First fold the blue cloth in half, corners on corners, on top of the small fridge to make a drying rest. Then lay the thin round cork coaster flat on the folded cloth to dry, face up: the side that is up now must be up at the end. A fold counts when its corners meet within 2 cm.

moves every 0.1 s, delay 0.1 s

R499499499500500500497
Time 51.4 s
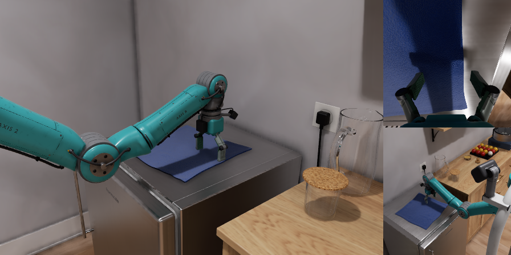C522 R510620488500600500561500421096

R496495501502500498500
R491490504504499495492
R485485508507499492500
R480481512509499489485
R474479514511499488500
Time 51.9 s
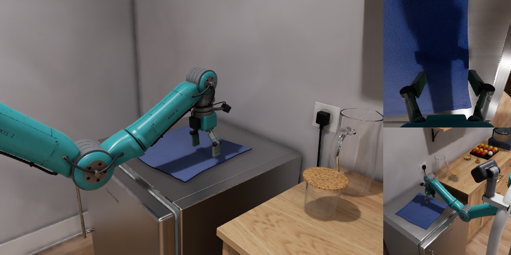C522 R507616490507600506562500422089

R468479516511498488483
R461483517510498490500
R455489518508498493476
R452495517506497496500
R451498516505497498482
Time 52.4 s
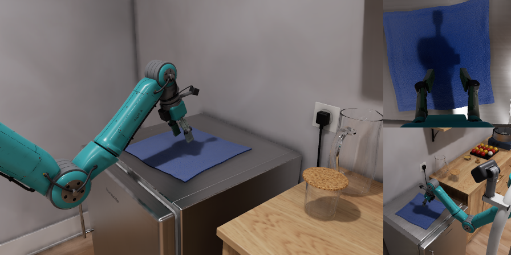C522 R485607500526593526565502424050

R450499514505497499500
R449500512505496500487
R449501511505496500500
R449501509504497500495
R452506507502497499500
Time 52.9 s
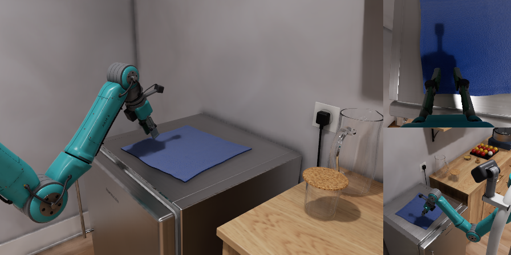C522 R458607507527589536570508429027

R457514506499498496500
R466517504497500495500
R477514502497500496500
R487509500498500497500
hold
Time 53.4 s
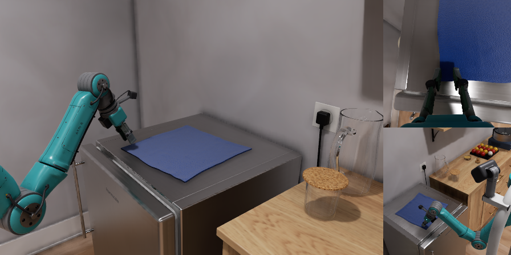C522 R440614510532588534571501430026

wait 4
R499498499
hold
hold
hold
R499500499
R499502498
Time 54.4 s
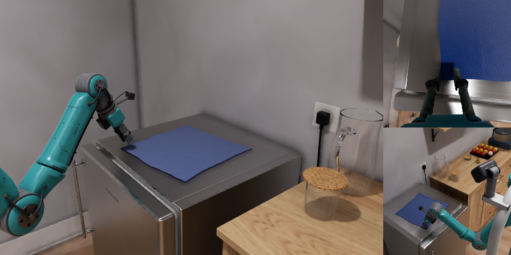C522 R439615509533588534571500430026

R499504498
R499504498
R498504498
R498505498
R499504499
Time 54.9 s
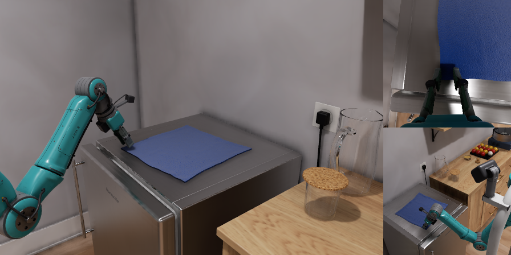C522 R438617509533588533571500430026

R500504499
R500504499
R499504499
R499504499
R500499499
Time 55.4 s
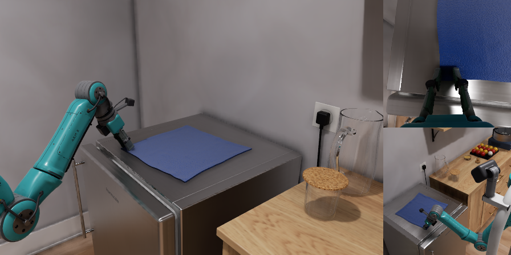C522 R438620509533588534571500430026

hold
hold
R499499499
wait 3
R500500500
R500500500500500500492
R500500499
R501500498500500500490
R502501497
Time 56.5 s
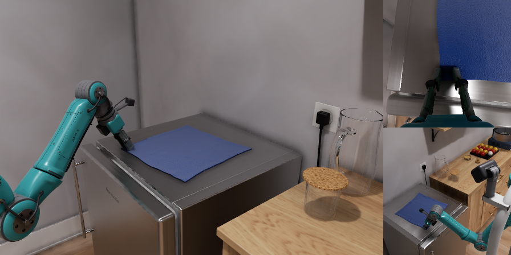C522 R438620509533588533571500430026

R503501497500500500490
R502501498500500500492
R502500498500500500493
R501500497
R501501497500500500495
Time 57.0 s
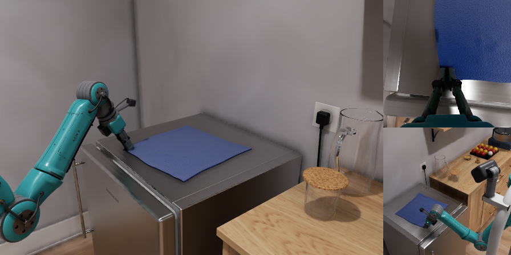C522 R440620508533588533571500430006

R501501498
hold
hold
R506491493501500500500
R512481486503499499500
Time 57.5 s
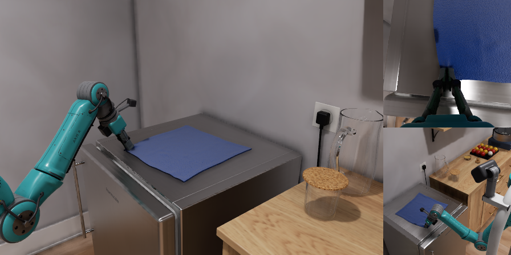C522 R440620507533588534571500430003

R516472480504499499500
R517467478504500498500
R519466477504500497500
R521467476504500497500
R522467475504500497500
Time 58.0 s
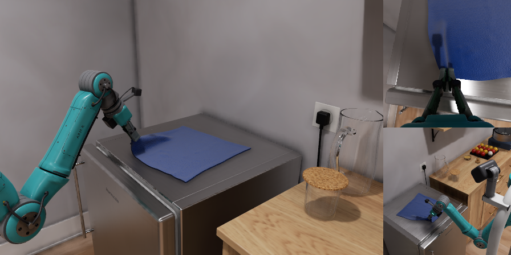C522 R448608499534585539572503431003

R523468475503500496500
R524472473503501495500
R527478471502502494500
R529487469499502494500
R530496468497502494500
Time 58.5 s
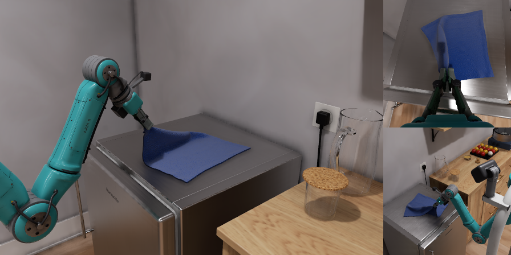C522 R462591483542579545572502430003

R529507470495502497500
R527518472494502500500
R524527475493502502500
R520532479492502504500
R516534484492501505500
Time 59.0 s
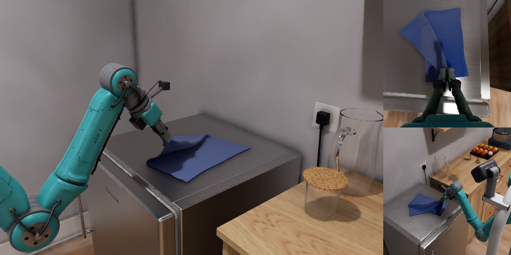C522 R478597468545582536570493429003

R513534488492501505500
R509529491493501505500
R506521493495500505500
R503510496
hold
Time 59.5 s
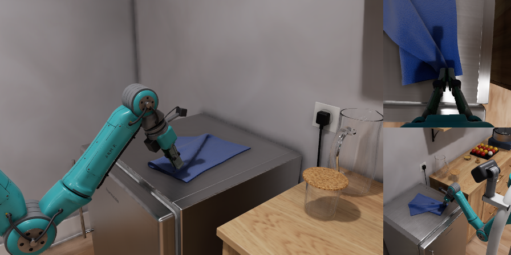C522 R485613462537589525570491429003

R499499499
hold
R499499500500500500523
hold
hold
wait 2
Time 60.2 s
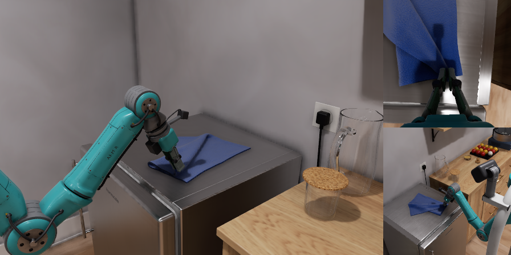C522 R485615461536590524570491429005

hold
R499497499500500499500
R499488499501500497500
R499478501503500495500
R498473511503498494500
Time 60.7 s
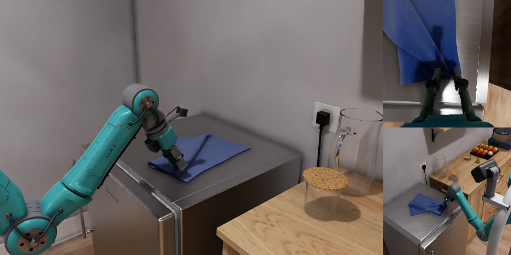C522 R485613461538589525570490429026

R498475524502495495500
R498482536500492498500
R498489544498491501500
R498494548497491502500
R498495548496490502500
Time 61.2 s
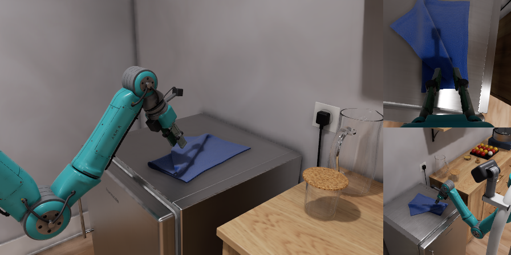C522 R484603476539587530576487437026

R498498547495490503500
R499500547495490504500
R499503547494490505500
R498505547493491506500
R498506546492491506500
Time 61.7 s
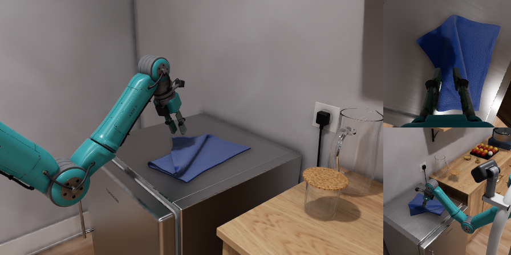C522 R484603506526593526588488455026

R499508545492491506500
R499514540493493508500
R500520533494495510500
R500520522496497509500
R500515512497499506500
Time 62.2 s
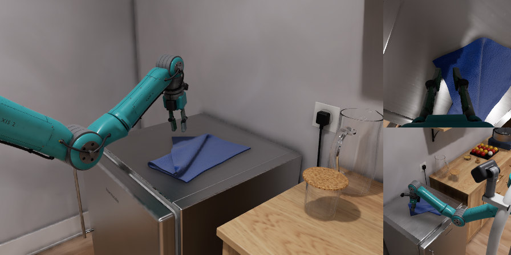C522 R484612528509599515595496468026

R499508505499500503500
hold
hold
hold
hold
hold
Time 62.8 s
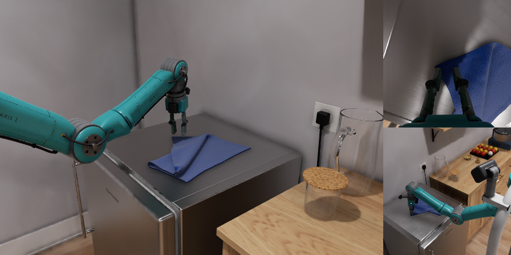C522 R483615530505599513595500468026

R501498499
hold
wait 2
R495505501498500501500
R492512503497500501500
R494512503498500501500
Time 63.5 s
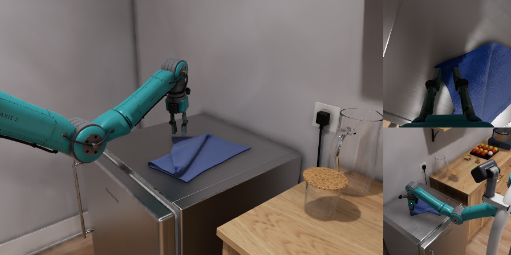C522 R484615530505599513595500468026

R498509500
R499503500
hold
R499499499
hold
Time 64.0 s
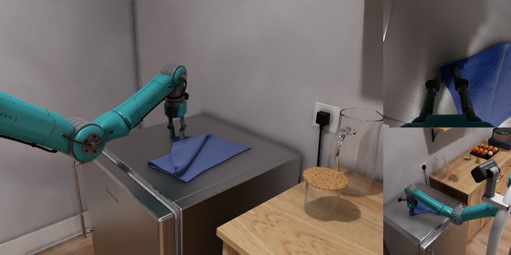C522 R482620531503599510595500468026

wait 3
R500500499
R500501499500500500492
R501501499
R502501499500500500490
R503501498
R503501498500500500490
R502501498500500500492
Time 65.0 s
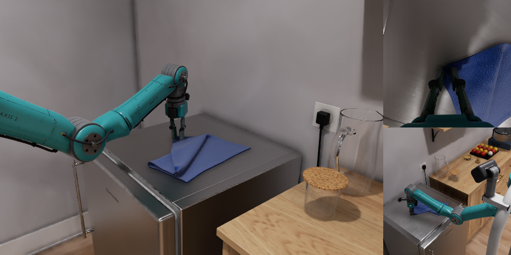C522 R483621531503599510595500468016

R502501498500500500494
R502501498
R502501498
R501502498
hold
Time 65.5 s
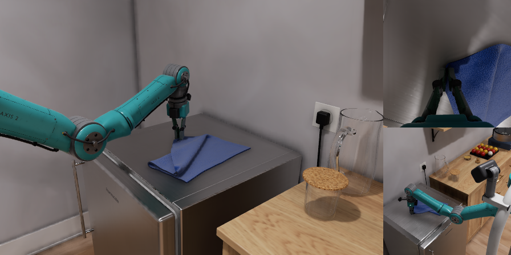C522 R484621531503599510595500468005

hold
R507493495499500499500
R514484491
R521475488499500499500
R524470487498500499500
R526468485497500500500
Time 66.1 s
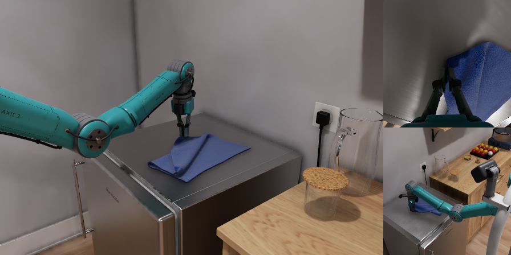C522 R490615528504600508595499469005

R527468485
R528470485498500500500
R529472485497500501500
R532477484497500501500
R535483483498500501500
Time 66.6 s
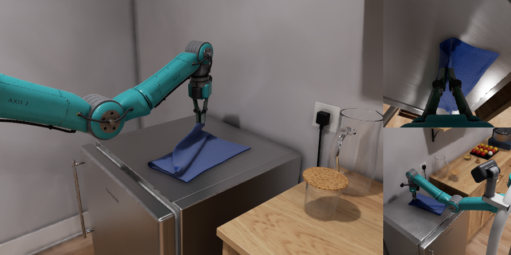C522 R505599520503600504595498469005

R537495485498500501500
R537505488
R534516490501500498500
R530524493503500496500
R525531496505500494500
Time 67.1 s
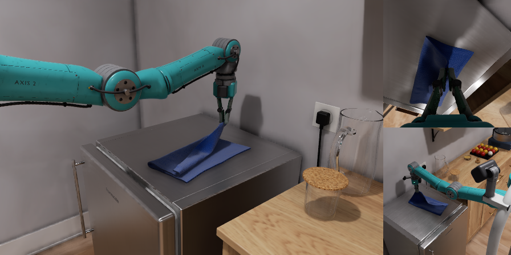C522 R525599513502600501595499469005

R519532499506500492500
R513527501505500492500
R508520503504500494500
R504510503503500496500
hold
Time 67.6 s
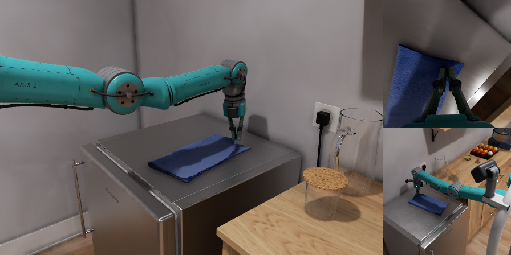C522 R535614513512599509594491468004

R499499500501500499500
hold
hold
hold
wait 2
R498498499
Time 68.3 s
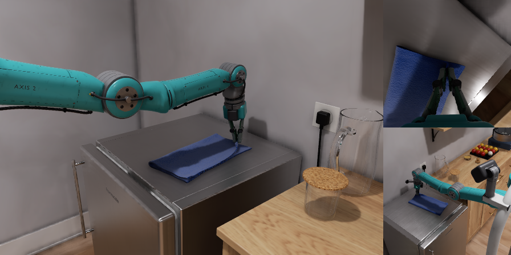C522 R536616513514598510594490468004

hold
R498499500
hold
hold
R499498498500500500521
hold
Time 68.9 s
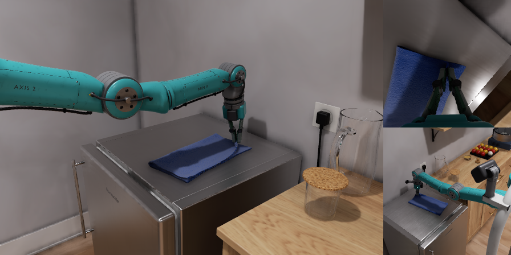C522 R535616514514598510594490468004

hold
hold
hold
hold
R499497499
R497487498
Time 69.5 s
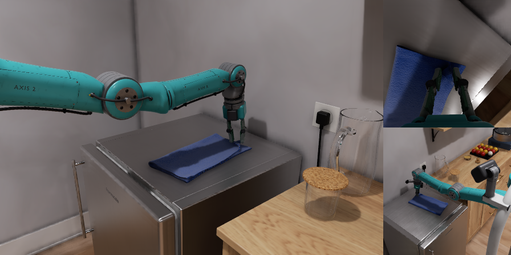C522 R535616513514598510594490468026

R494476495
R494473489504503500500
R495474482508507500503
R497483477511510500500
R499491476513512500500
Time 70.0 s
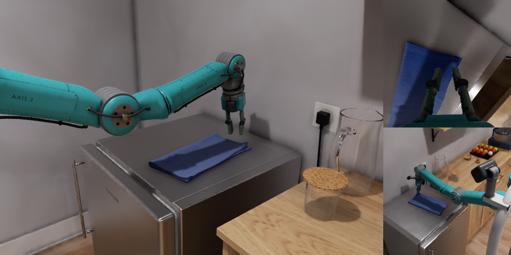C522 R533605509515598516593492463026

R500496476514512501500
R501495476515512500503
R501495476515512500500
R501496476515512500500
R501496476514512500500
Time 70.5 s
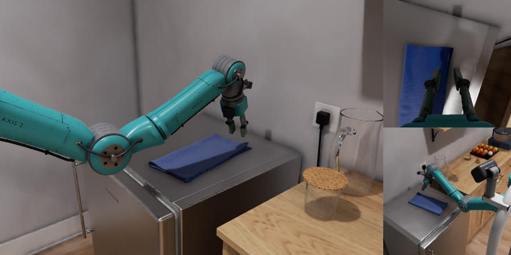C522 R533602498520592534583502444030

R500496476514512500500
R501495475515513500500
R501495475515512500504
R501496476514512500500
R501497476514512500500
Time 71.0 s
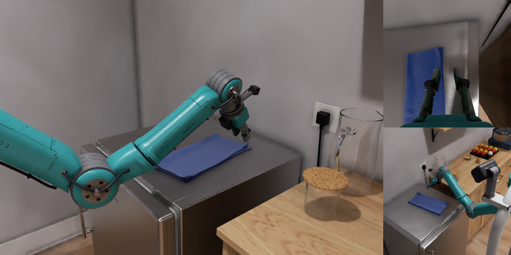C522 R534600483532578554567522429030

R500497476514512500500
R500498476514512500500
R501498476515512500500
R501499476515512500500
R501500475514512499500
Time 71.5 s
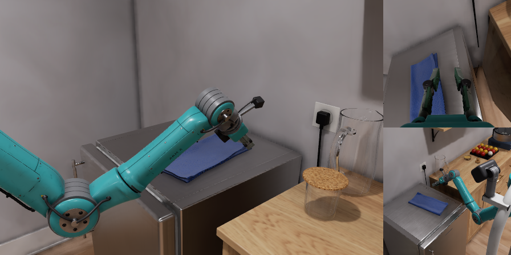C522 R535599470545562564549542424034

R501500476514512499500
R501499475514512500500
R500499476514512500500
R500500475514512499500
R500500476515512499500
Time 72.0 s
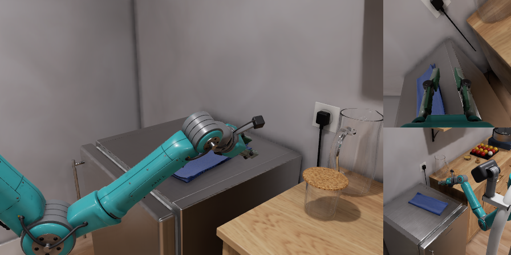C522 R536599457560545566532562428034

R501500475515513499500
R501499475514513499500
R501500475514512500500
R501500475514512500500
R503499475514512499500
